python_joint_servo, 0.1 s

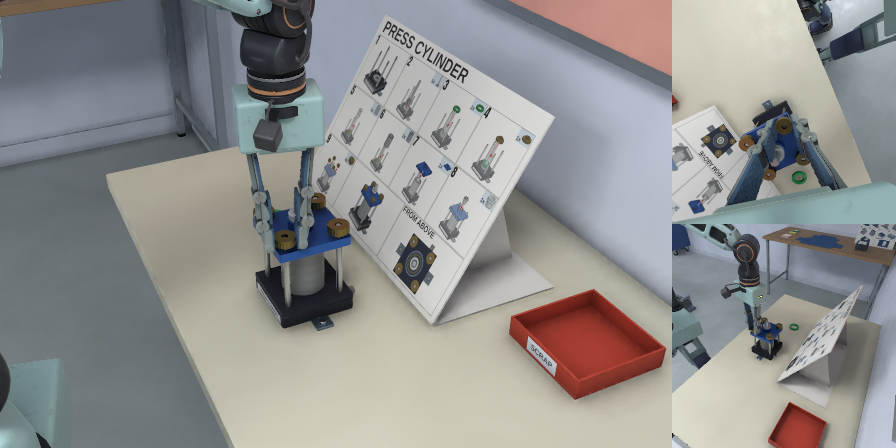R joints -25 12 15 109 -4 60 132, 366 258 939, 0 -1 -100, -100 1 0, 26. Torso joints 245. Base. Camera 256 -566 1474, 17 83 -54, 98 -21 -1
arm.servo_j([-0.431, 0.208, 0.255, 1.896, -0.065, 1.052, 2.298])
arm.gripper.move(0.026)
torso.move(0.245)
base.move(0.000, 0.000, 0.000)

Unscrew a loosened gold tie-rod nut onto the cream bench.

arm.servo_j([-0.379, 0.209, 0.310, 1.897, -0.071, 1.050, 1.825])
arm.gripper.move(0.000)
